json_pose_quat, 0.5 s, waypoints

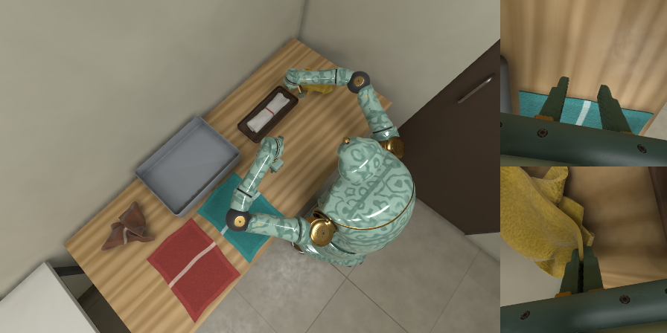R 731 -347 43, 18 -61 -77, 31 78 -54, 3. L 489 160 121, -1 2 -100, -100 -1 1, 39. Base. Camera 273 464 1180, 25 -22 -94, -71 -70 -2
{"right": {"position": [0.731, -0.347, 0.043], "rotation": [0.137, 0.120, 0.934, -0.307], "gripper": 0.003}, "left": {"position": [0.489, 0.160, 0.121], "rotation": [0.003, -0.712, 0.702, 0.008], "gripper": 0.039}, "base": [0.000, 0.000, 0.000]}

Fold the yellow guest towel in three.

{"right": {"position": [0.728, -0.353, 0.060], "rotation": [0.151, 0.132, 0.936, -0.291], "gripper": 0.000}, "left": {"position": [0.490, 0.161, 0.121]}}
